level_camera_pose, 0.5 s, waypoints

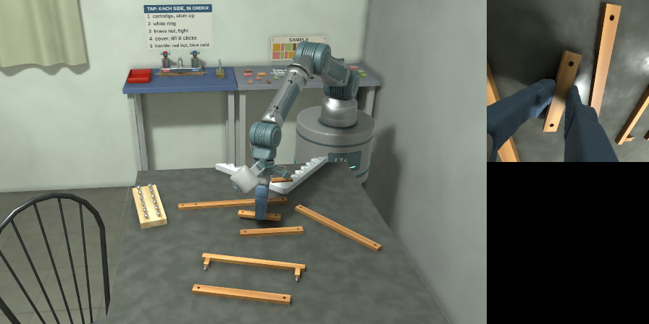R 54 807 1188, -5 96 -26, -17 -27 -95, 21. Base. Camera 1584, 0 46 89, 100 0 0
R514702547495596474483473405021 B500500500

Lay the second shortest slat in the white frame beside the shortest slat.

R518689564496593463496463407000
